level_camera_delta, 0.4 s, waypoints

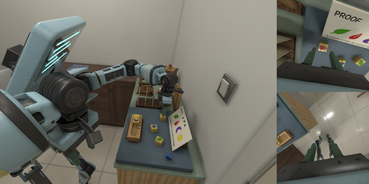R -144 356 226, 0 100 0, -44 0 -90, 46. L 175 515 614, 0 100 -1, -8 -1 -100, 46. Base. Camera 617, 2 53 85, 100 -4 0

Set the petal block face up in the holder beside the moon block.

R500500500 L502537499500500499500
